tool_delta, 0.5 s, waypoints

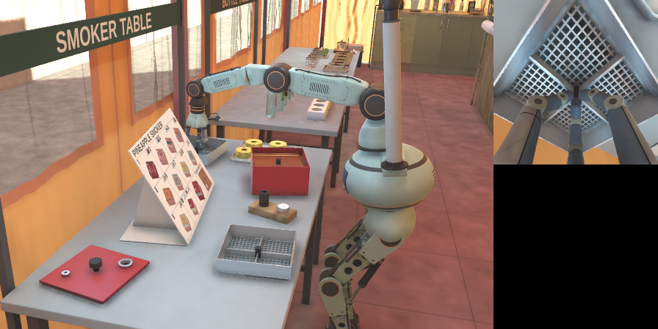R -192 742 2079, -2 100 1, -12 1 -99, 12, tips 0 -12 146, 12 7 146, -14 8 146. Base. Camera 785, 1 37 93, 100 -2 0

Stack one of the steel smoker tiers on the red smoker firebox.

R539520432500501533488t500517491i479488486m520488487 B500500500
